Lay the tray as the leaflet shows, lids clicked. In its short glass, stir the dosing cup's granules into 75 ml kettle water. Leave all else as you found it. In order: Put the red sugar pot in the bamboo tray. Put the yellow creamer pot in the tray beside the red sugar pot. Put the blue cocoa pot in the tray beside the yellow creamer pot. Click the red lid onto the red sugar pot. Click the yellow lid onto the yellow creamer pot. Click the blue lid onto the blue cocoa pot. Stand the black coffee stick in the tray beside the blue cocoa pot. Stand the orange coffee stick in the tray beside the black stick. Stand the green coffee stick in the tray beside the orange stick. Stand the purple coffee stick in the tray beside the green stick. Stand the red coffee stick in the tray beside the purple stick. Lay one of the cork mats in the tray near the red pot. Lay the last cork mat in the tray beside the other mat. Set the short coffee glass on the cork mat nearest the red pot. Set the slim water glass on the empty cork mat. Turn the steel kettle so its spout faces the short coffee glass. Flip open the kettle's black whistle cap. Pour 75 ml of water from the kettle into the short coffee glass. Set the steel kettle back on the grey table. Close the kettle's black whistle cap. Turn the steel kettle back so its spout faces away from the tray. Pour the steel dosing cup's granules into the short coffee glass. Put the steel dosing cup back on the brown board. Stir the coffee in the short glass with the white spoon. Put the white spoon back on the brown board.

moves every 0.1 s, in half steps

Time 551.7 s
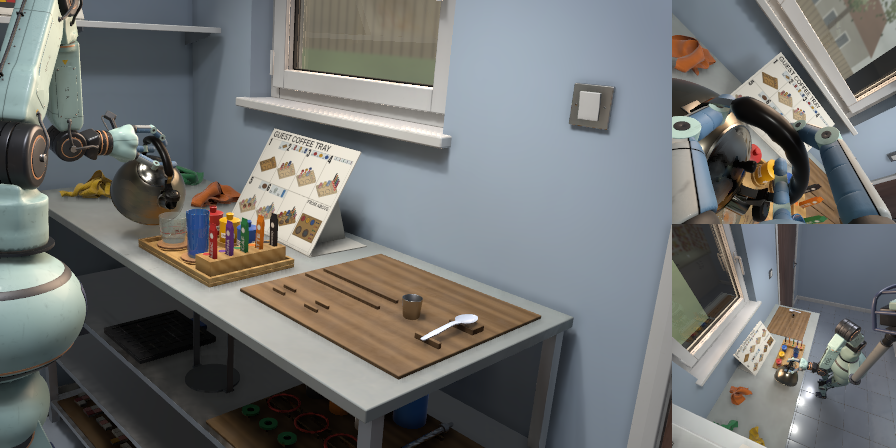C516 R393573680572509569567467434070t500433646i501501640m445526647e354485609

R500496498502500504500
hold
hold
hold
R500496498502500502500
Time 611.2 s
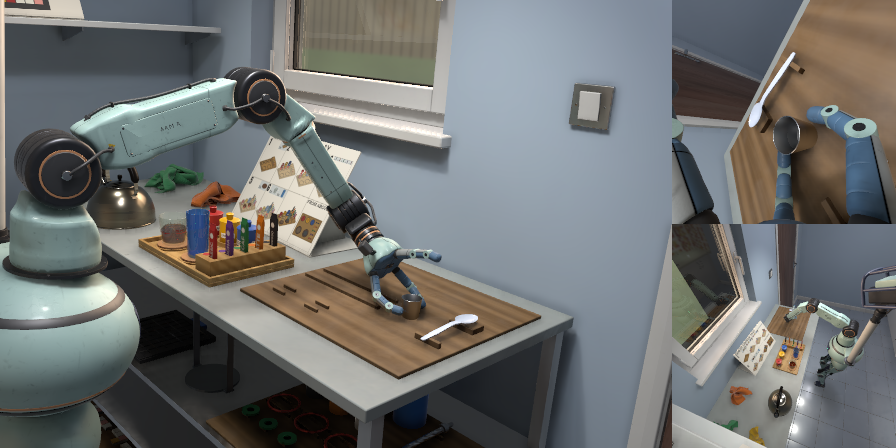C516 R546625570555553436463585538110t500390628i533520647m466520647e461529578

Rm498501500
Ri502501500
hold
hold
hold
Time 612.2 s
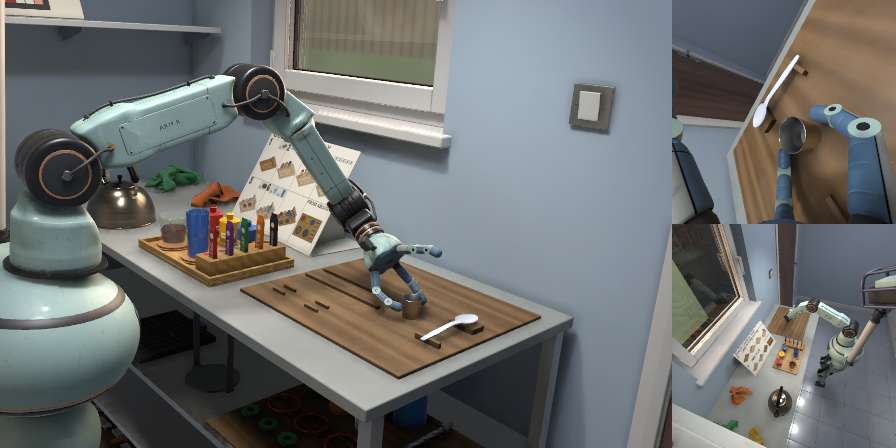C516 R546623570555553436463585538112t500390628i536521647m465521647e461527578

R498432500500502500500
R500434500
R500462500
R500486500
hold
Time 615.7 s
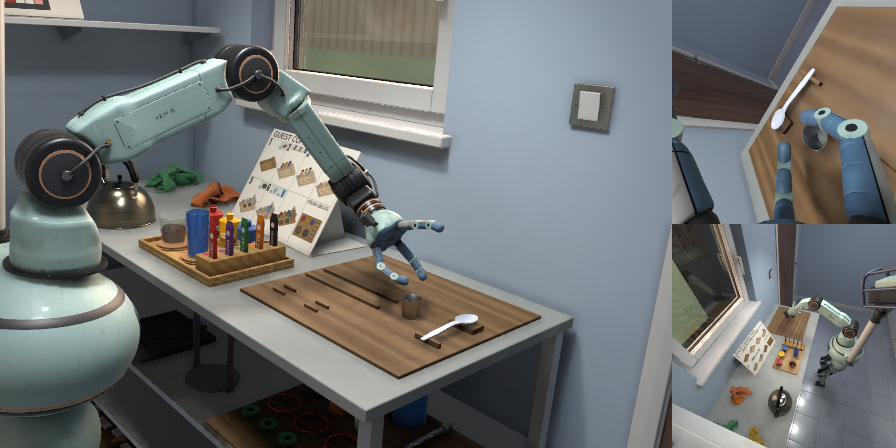C516 R546610570555553435464585539096t500390628i526515647m475514647e458519576

Ri495498500m504498500
hold
Ri498499500
hold
hold
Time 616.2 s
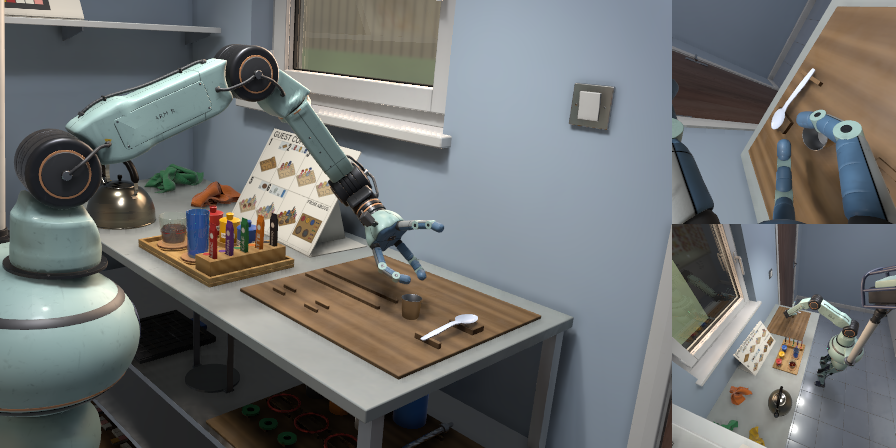C516 R546610570555553435464585539091t500390628i522513647m478513647e458519576

hold
R504502496521520486500
R505502489543540472500
R507502485551548467500
R507500485549548467500
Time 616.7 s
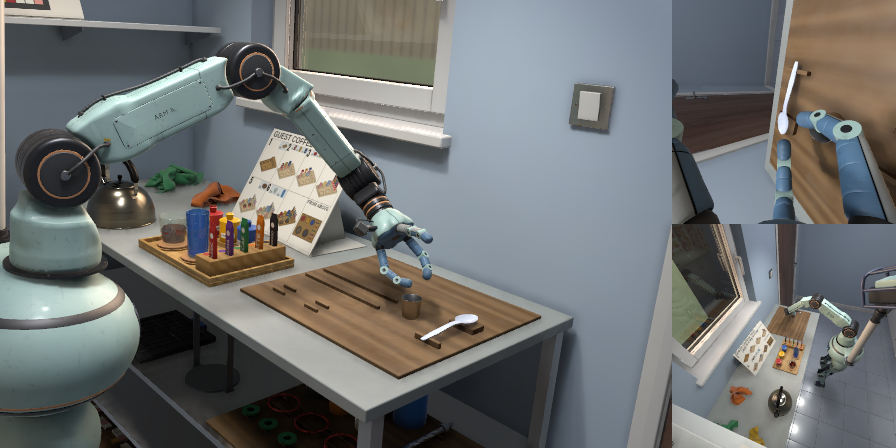C516 R547611568548562438495573569091t500390628i522513647m478513647e459517573

R507500487549550467500
R507500487551550467500
R505502487551548465500
R505502485551548465500
R505502485551548467500
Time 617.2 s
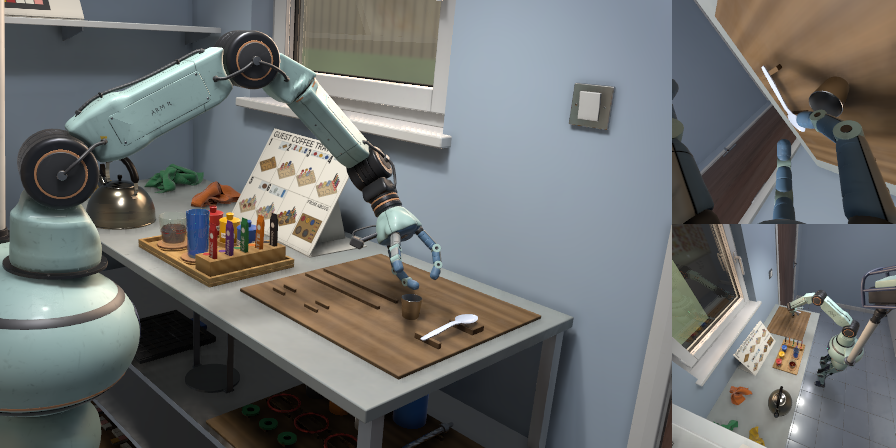C516 R549612564544575450549527583091t500390628i522513647m478513647e459512567

R505502485549550467500
R505502487549552469500
R505502485548552473500
R507502485546556479500
R507502485547562483500
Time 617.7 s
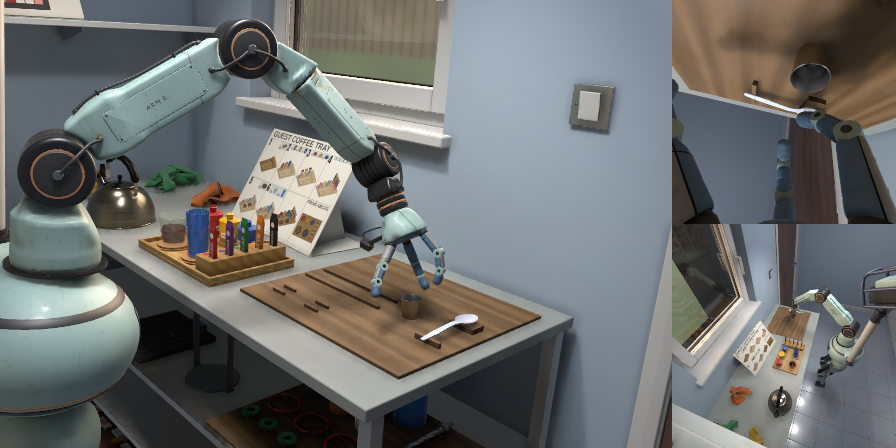C516 R550612561542583464585478547091t500390628i522513647m478513647e459507560

R507502487545562488500
R507502487543560488500
R507502487545562486500
R505502485545560486500
R505502485545560488500
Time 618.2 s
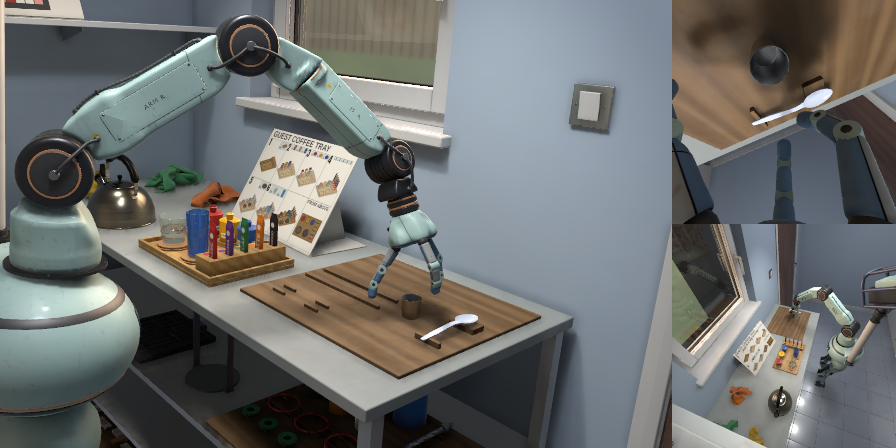C516 R551613558536591477591460486091t500390628i522513647m478513647e461506553

R505502485545560488500
R505504485545562488500
R503504486543562488500
R505502487541560492500
R505502487542562498500
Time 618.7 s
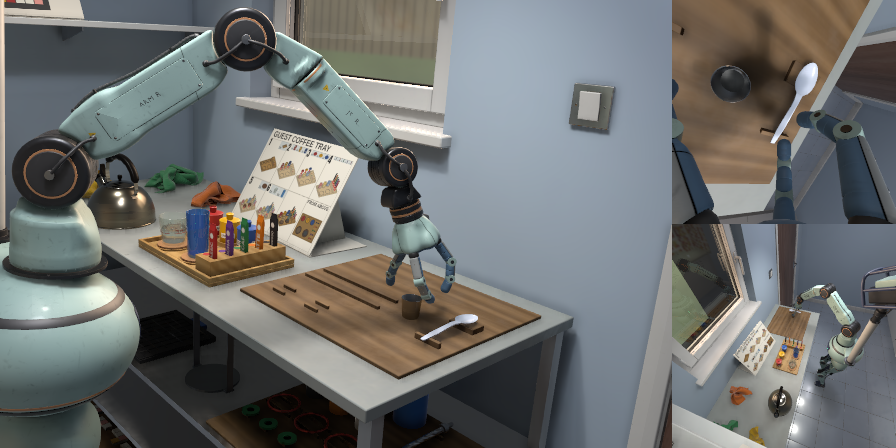C516 R553614555538592495560471425091t500390628i522513647m478513647e461503546

R507504487543564504500
R507504485543562510500
R507504485543562512500
R507502487541564510500
R505504487541562510500
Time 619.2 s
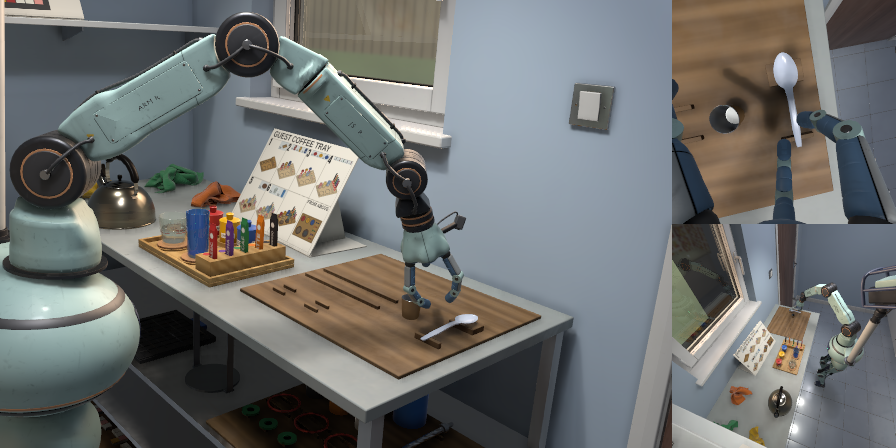C516 R554615551532594513498515401091t500390628i522513647m478513647e464505539

R505504487541562510500
R505504485543564512500
R505502485543564512500
R505502485543564510500
R503504488539558508500
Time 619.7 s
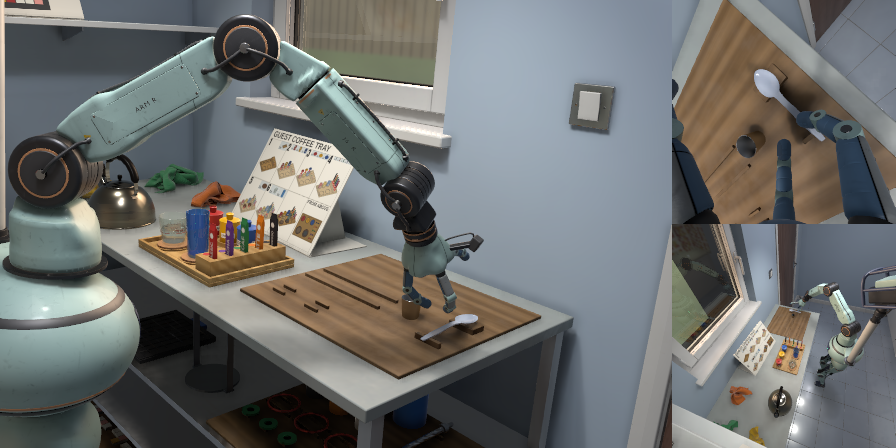C516 R556616548535589529446545428091t500390628i522513647m478513647e465506532

R503502494525536506500
R502502498508512503500
hold
hold
hold
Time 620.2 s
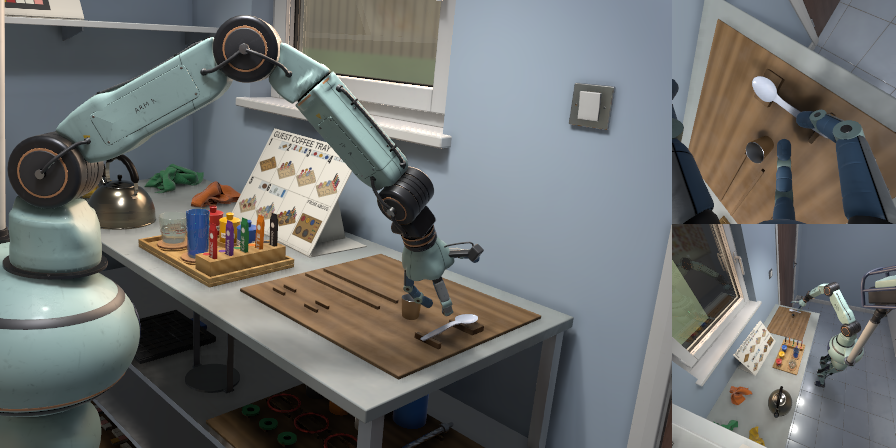C516 R556616547538587533434550443091t500390628i522513647m478513647e465507530

hold
hold
hold
hold
hold
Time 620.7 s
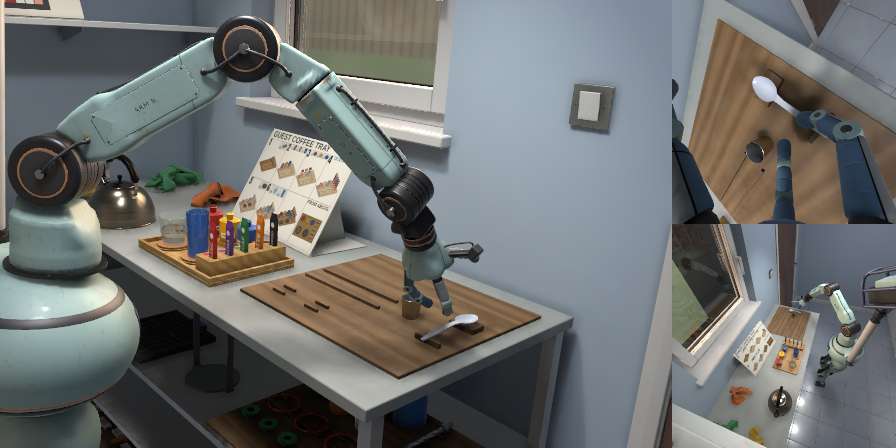C516 R556616547538587533435550443091t500390628i522513647m478513647e465507530

hold
hold
hold
hold
hold
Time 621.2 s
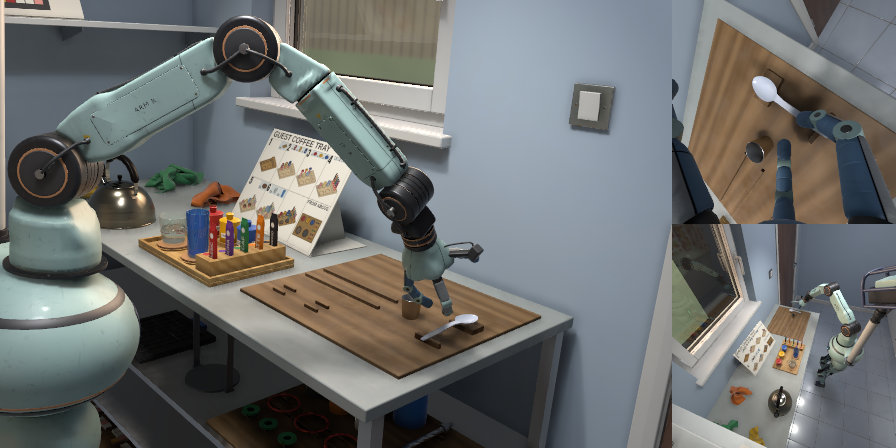C516 R556616547538587533435550443091t500390628i522513647m478513647e465507530

hold
hold
hold
hold
hold
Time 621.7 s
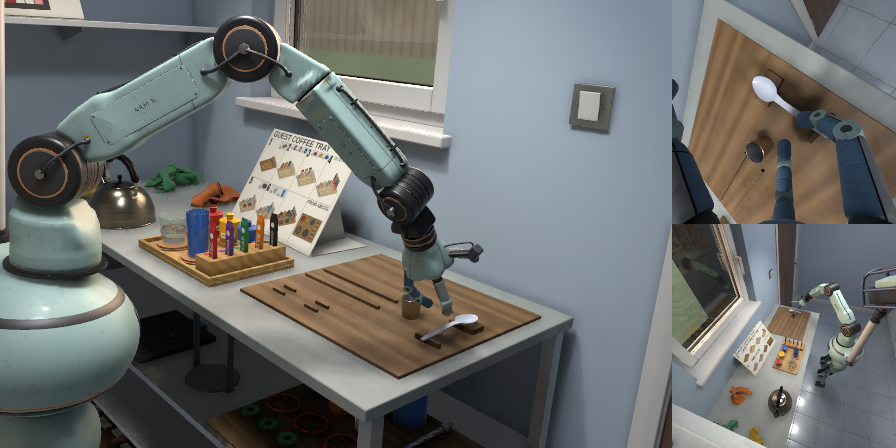C516 R556616547538587533435550443091t500390628i522513647m478513647e465507530

hold
hold
hold
hold
hold
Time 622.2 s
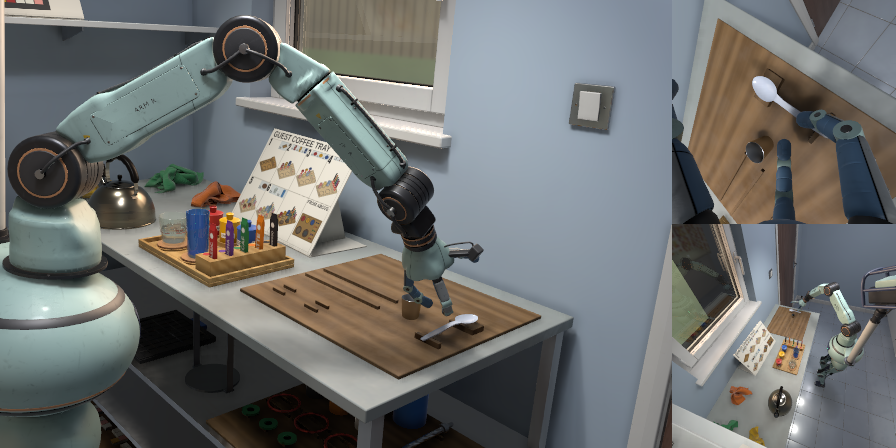C516 R556616547538587533435550443091t500390628i522513647m478513647e465507530

hold
hold
hold
hold
hold
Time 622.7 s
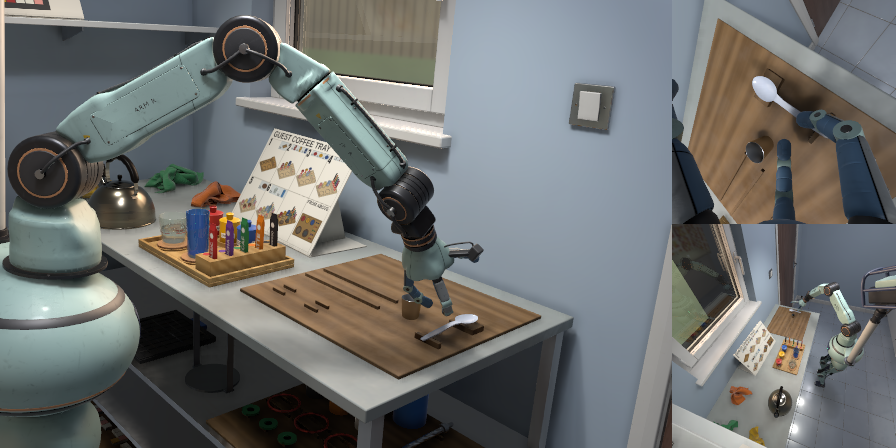C516 R556616547538587533435550443091t500390628i522513647m478513647e465507530

hold
hold
hold
hold
hold
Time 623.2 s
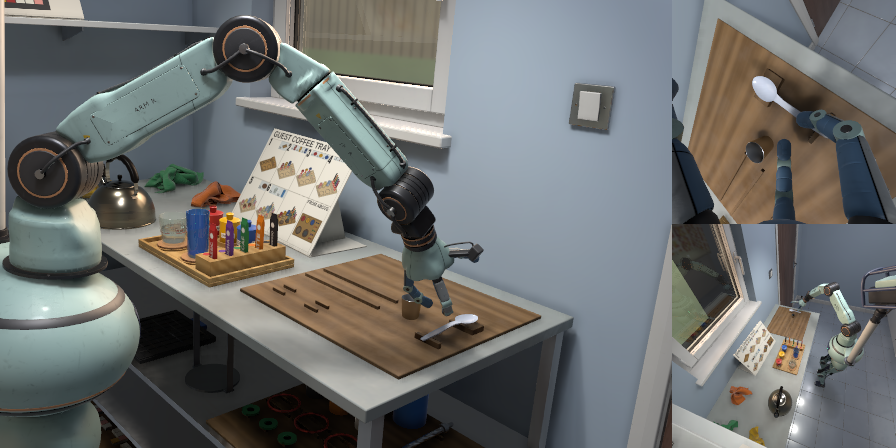C516 R556616547538587533435550443091t500390628i522513647m478513647e465507530

hold
hold
hold
hold
hold
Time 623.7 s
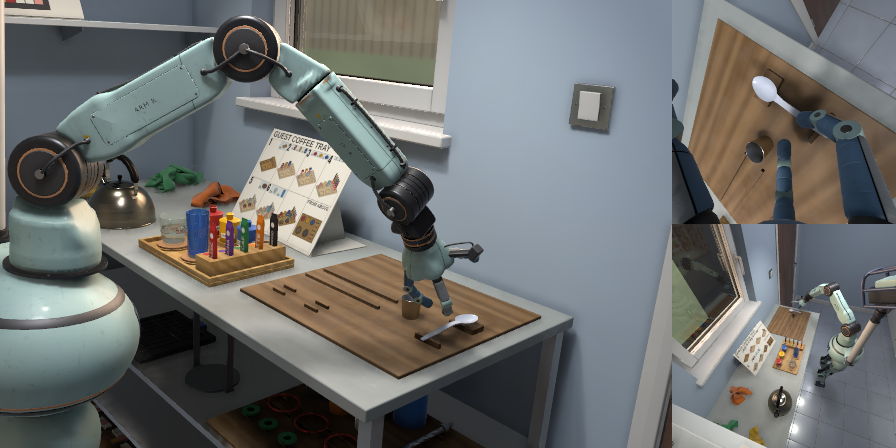C516 R556616547538587533435550443091t500390628i522513647m478513647e465507530

R504526498
R508550497
R508550497
R504538498
R500528500
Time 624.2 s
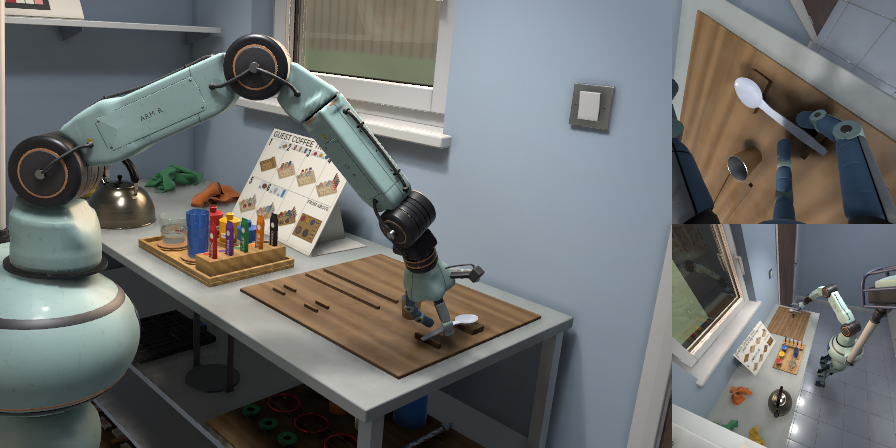C516 R557626547538587533435550443091t500390628i522513647m478513647e469513530

R500524500
R500516500
hold
hold
hold
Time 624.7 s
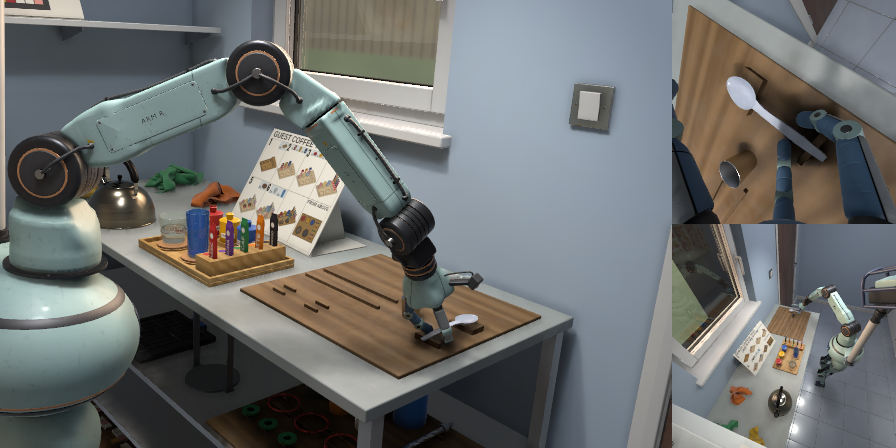C516 R557629547538587533435550443091t500390628i522513647m478513647e471516530

hold
hold
hold
Ri498499500m502499500
hold
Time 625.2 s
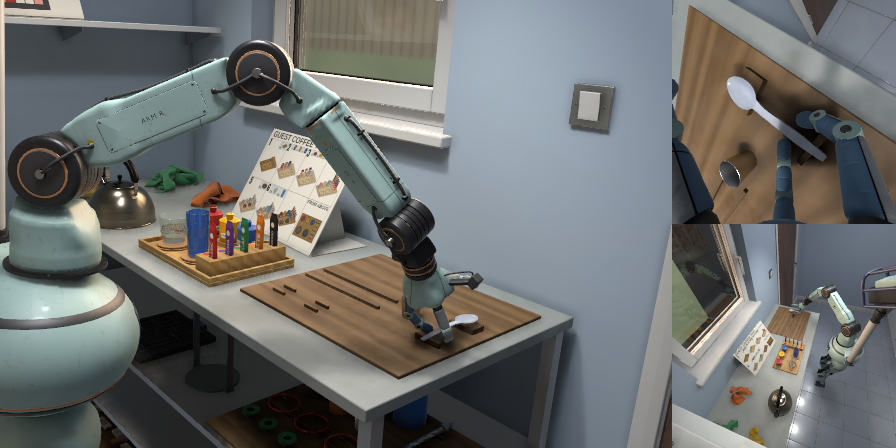C516 R557629547538587533435550443090t500390628i521512647m479512647e471515530

hold
Ri498499500m502499500
hold
Ri498499500m502499500
Rm502499500
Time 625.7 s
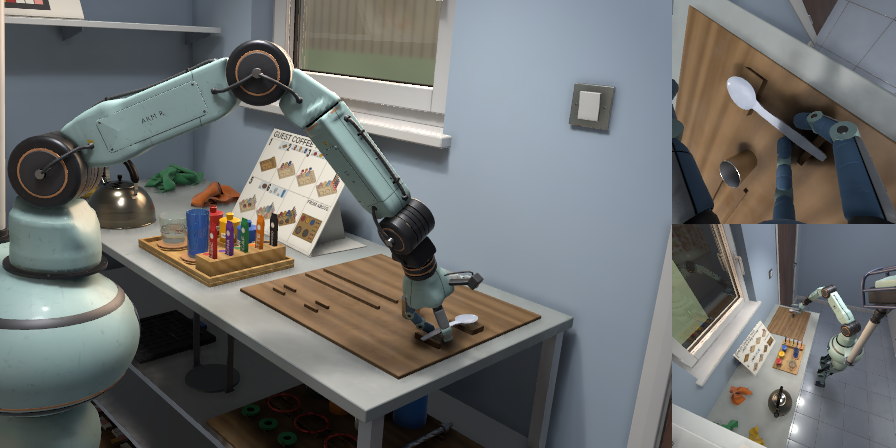C516 R557629547538587533435550443086t500390628i518511647m481511647e471515530

Ri498499500
Rm502499500
Ri498499500
Ri498499500m502499500
Rm502499500
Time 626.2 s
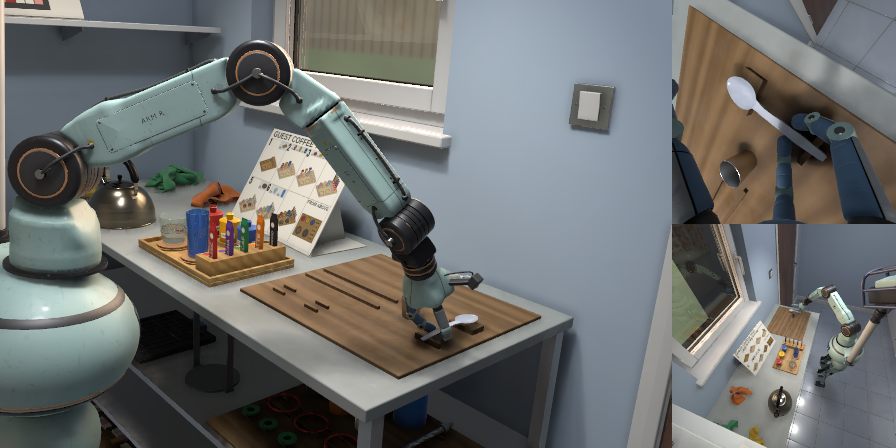C516 R557629547538587533435550443082t500390628i516509647m484510647e471515530

Ri498499500
Rm502499500
Ri498499500m502499500
Ri498499500
Rm502499500
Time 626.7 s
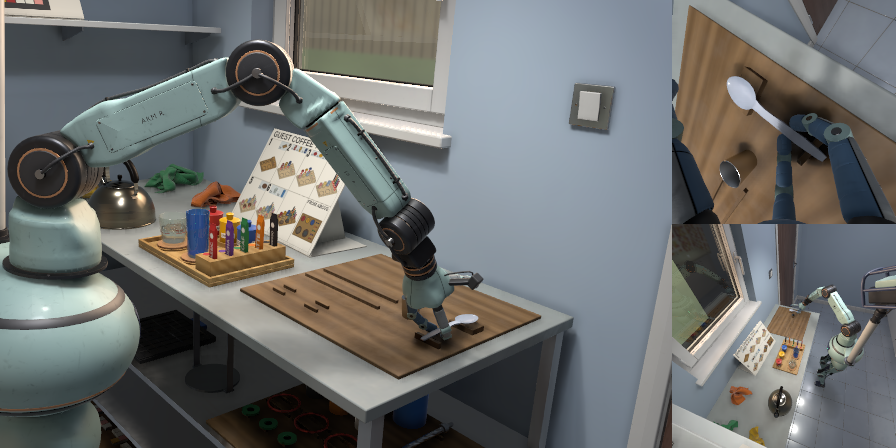C516 R557629547538587533435550443079t500390628i514508647m486508647e471515530

Ri498499500
Rm502499500
Ri498499500
Rm502499500
Ri498499500
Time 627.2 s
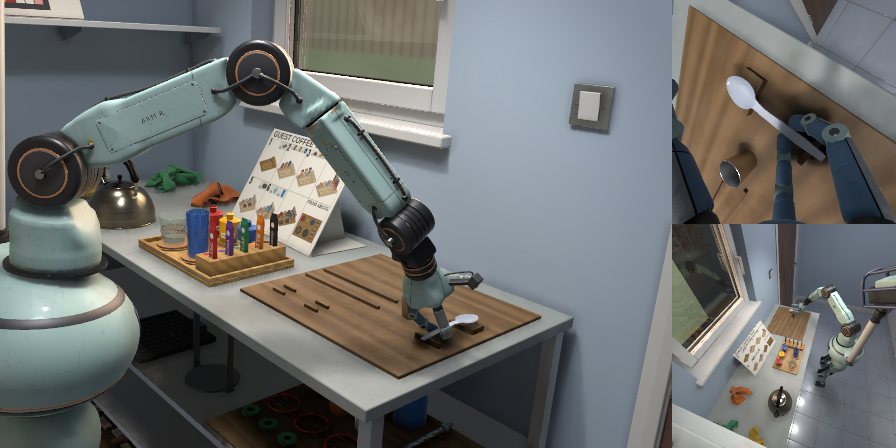C516 R557629547538587533435550443078t500390628i513507647m487508648e471515530

Rm502499500
hold
hold
hold
hold
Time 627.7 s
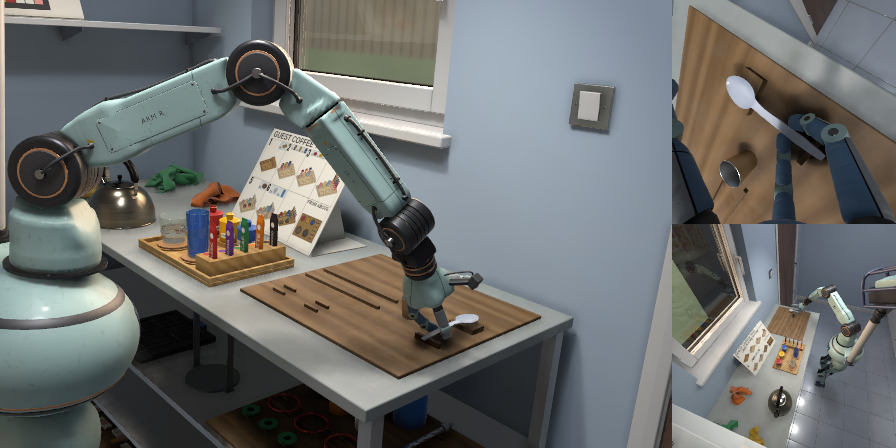C516 R557629547538587533435550443078t500390628i513507648m487507648e471515530

hold
R500498500
R500492500
R500484500
R500476500
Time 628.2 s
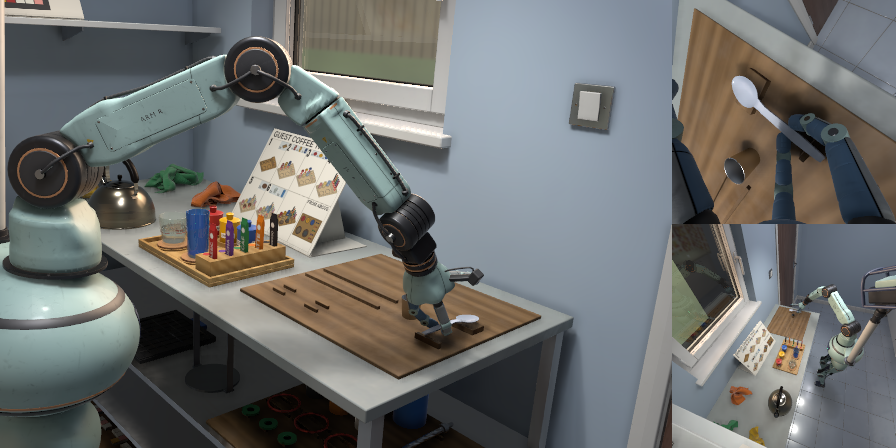C516 R557626547538587533435550443078t500390628i513507648m487507648e470514530

R500466500
R500460500
R500470500
hold
R500500500
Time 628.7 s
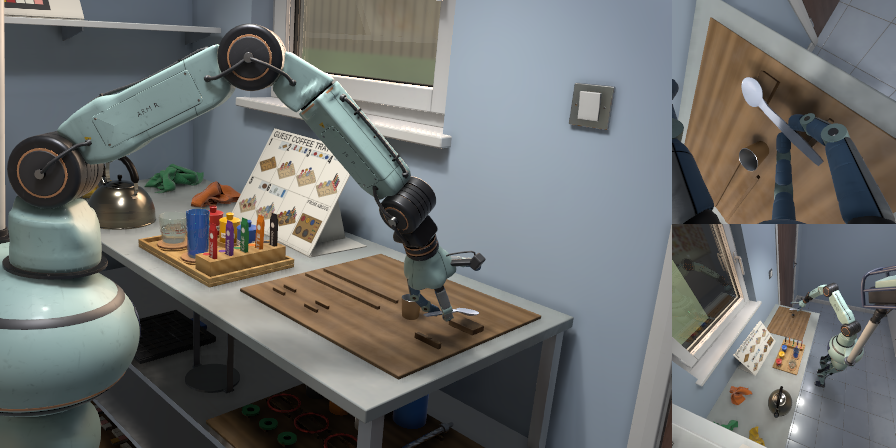C516 R557620547538587533435550443078t500390628i513507648m487507648e467510530

hold
hold
hold
hold
hold
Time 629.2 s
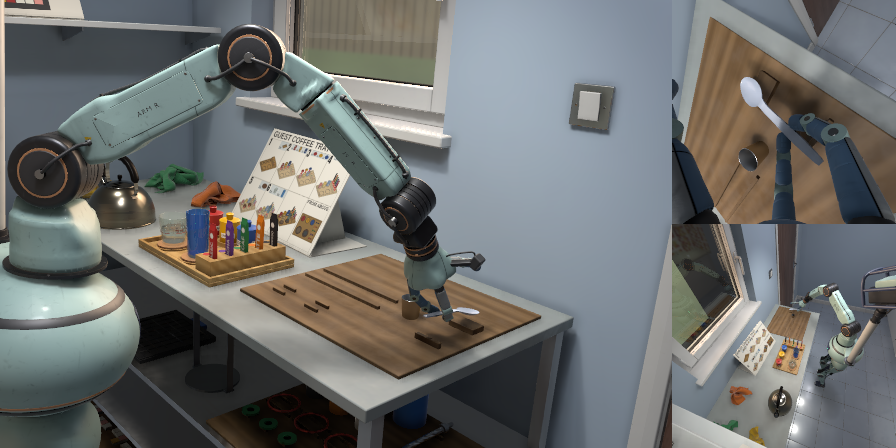C516 R557620547538587533435550443078t500390628i513507648m487507648e467510530

hold
hold
hold
hold
hold
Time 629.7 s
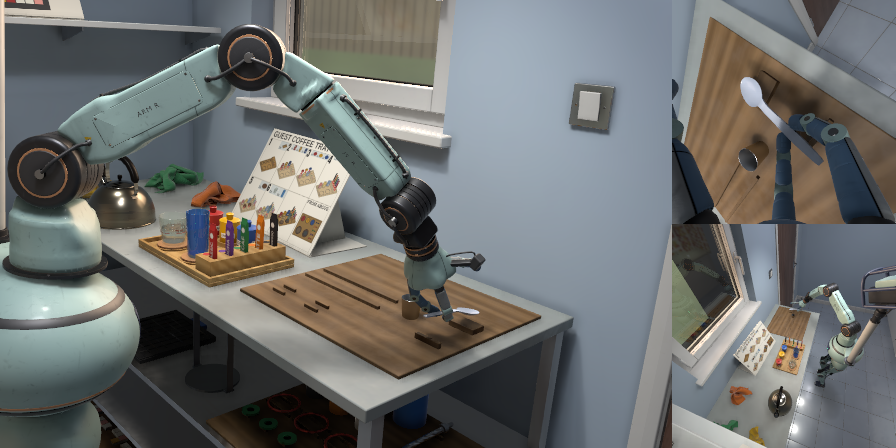C516 R557620547538587533435550443078t500390628i513507648m487507648e467510530

hold
hold
hold
hold
hold
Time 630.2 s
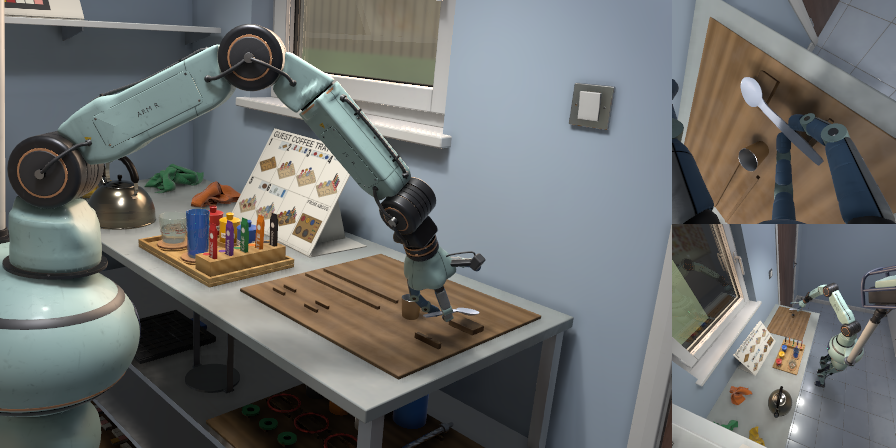C516 R557620547538587533435550443078t500390628i513507648m487507648e467510530

hold
hold
hold
hold
hold
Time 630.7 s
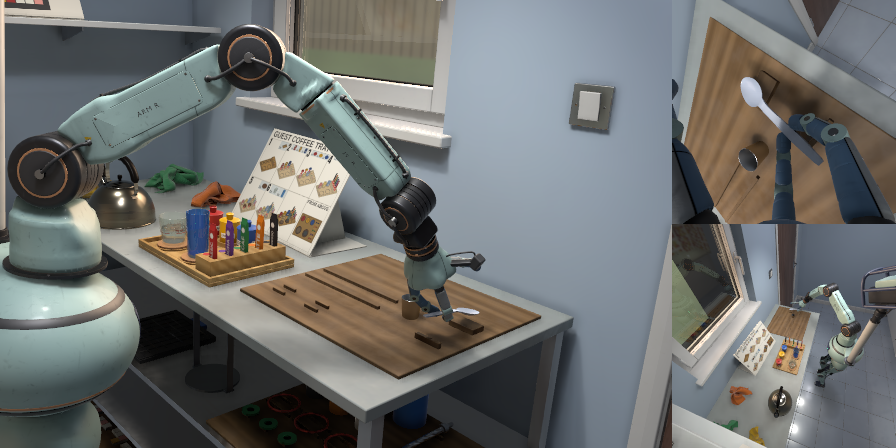C516 R557620547538587533435550443078t500390628i513507648m487507648e467510530

hold
hold
hold
hold
hold
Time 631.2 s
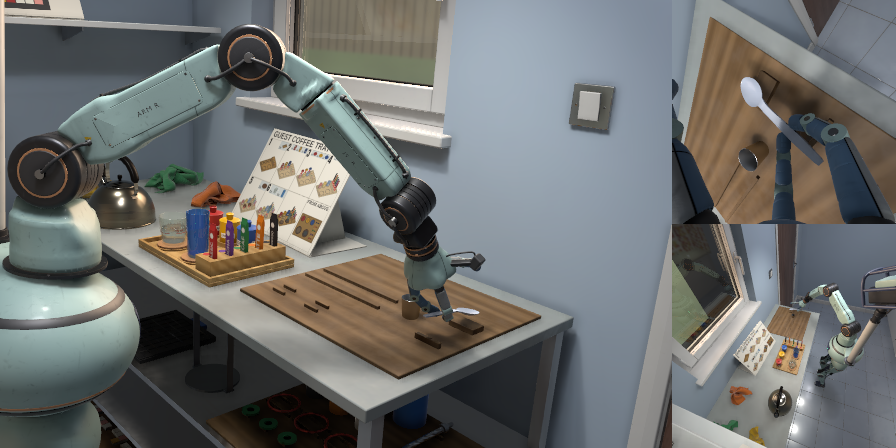C516 R557620547538587533435550443078t500390628i513507648m487507648e467510530

hold
hold
hold
hold
hold
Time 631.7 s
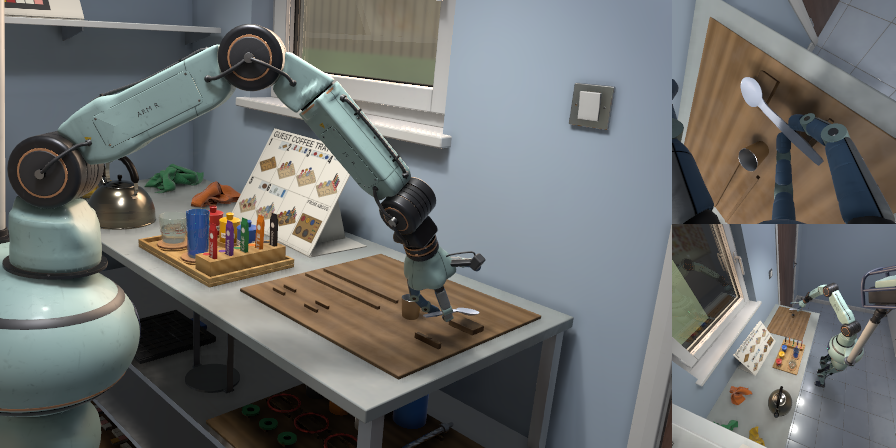C516 R557620547538587533435550443078t500390628i513507648m487507648e467510530

hold
hold
hold
hold
hold
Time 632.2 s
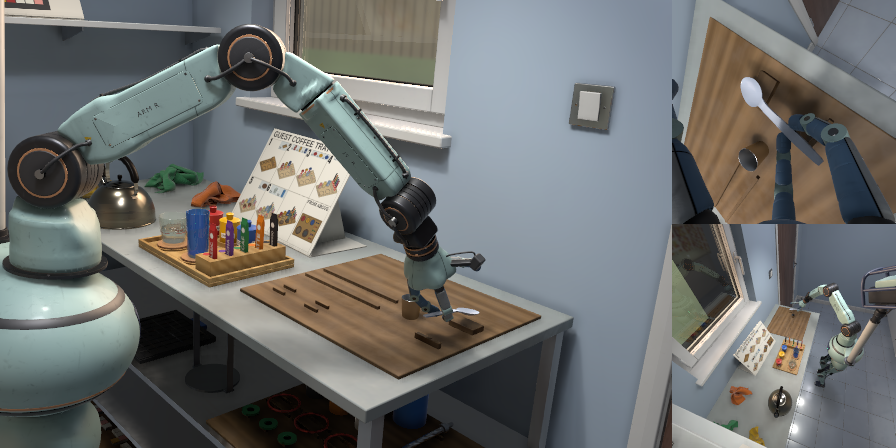C516 R557620547538587533435550443078t500390628i513507648m487507648e467510530

hold
hold
hold
hold
hold
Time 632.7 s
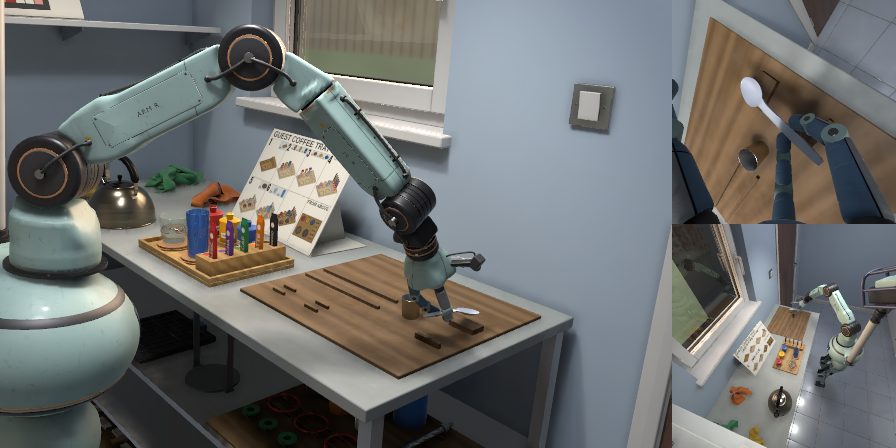C516 R557620547538587533435550443078t500390628i513507648m487507648e467510530

hold
hold
hold
hold
hold
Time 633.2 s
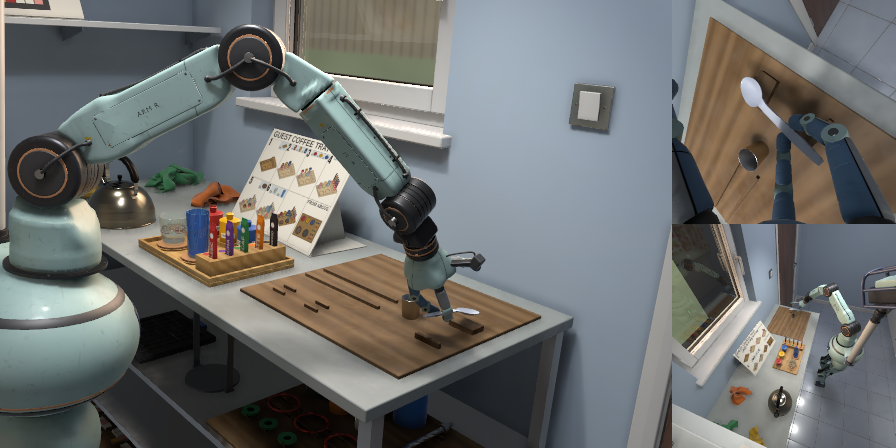C516 R557620547538587533435550443078t500390628i513507648m487507648e467510530

hold
hold
hold
hold
hold
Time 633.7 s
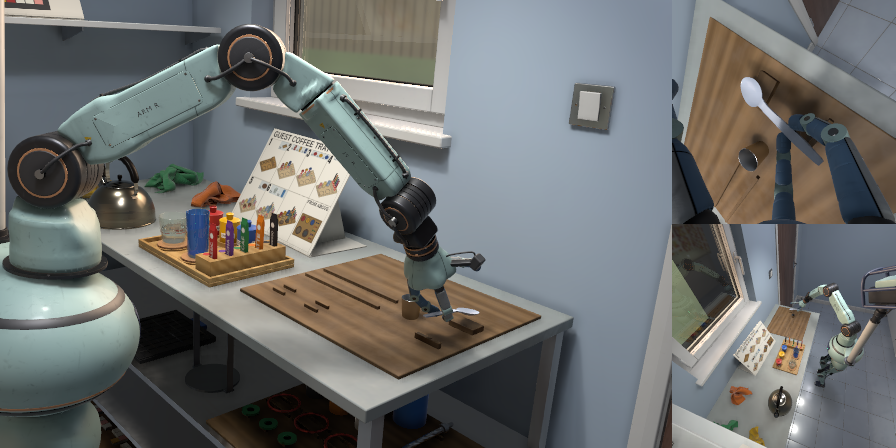C516 R557620547538587533435550443078t500390628i513507648m487507648e467510530

hold
hold
hold
hold
hold
